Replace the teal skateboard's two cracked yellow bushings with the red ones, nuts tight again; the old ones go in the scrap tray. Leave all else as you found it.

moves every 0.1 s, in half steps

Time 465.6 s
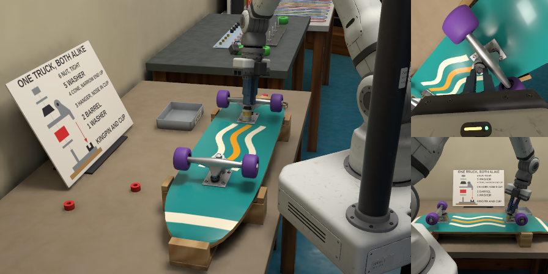C525 R531637593493596475573522565013e564516546

R500500500503486503510
R500500500500498500505
hold
hold
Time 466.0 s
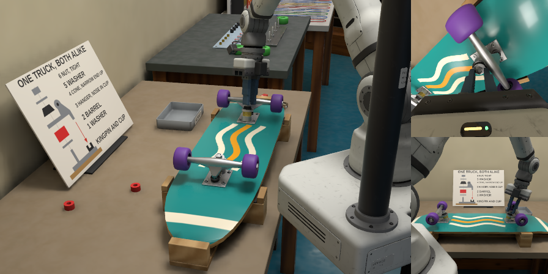C525 R531637593493596475571523567018e564516546

R500496500500518494500
R500488500497548489500
R499484499496576482500
R497488497493592479500
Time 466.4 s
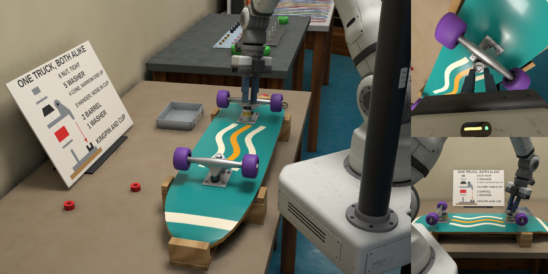C525 R531635593493597476592516536018e565515545

R494496497492596474500
R494500500490598476500
R493500501492598474500
R494500503493600476500
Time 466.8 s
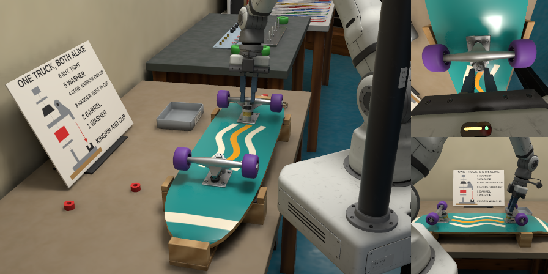C525 R530634593493597475595498468018e564515545

R494500503493600476500
R496500504492600477500
R496500504490600476500
R496500504492600474500
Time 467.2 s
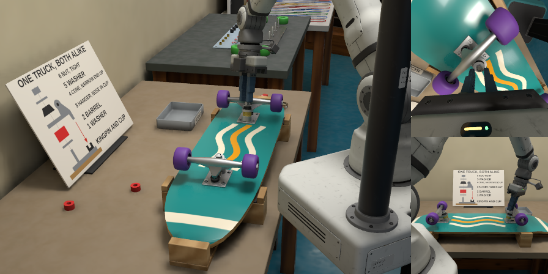C525 R529635593493597475558484420018e564515545

R497504503495578480500
R500512500497540489500
R503514497500512497492
R501510499
